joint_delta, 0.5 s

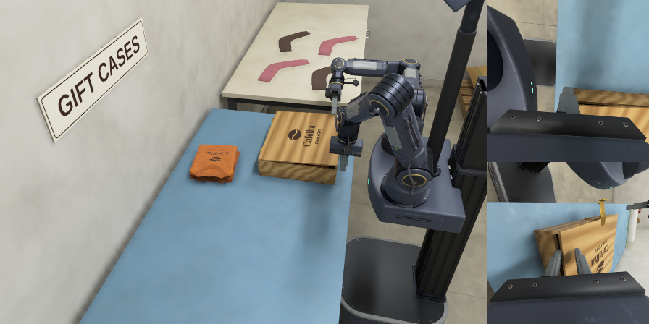R joints 93 74 93 100 -46 89 -170, 347 -334 105, -4 74 -67, 4 67 74, 27. L joints 2 21 38 134 -39 49 -23, 276 94 135, 1 -1 -100, 100 0 1, 0. Torso joints 512. Base. Camera 276 1348 1113, 23 -76 -61, -97 -26 -5

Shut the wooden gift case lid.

R498528519499477519516499 L501499501500503502498500 T499
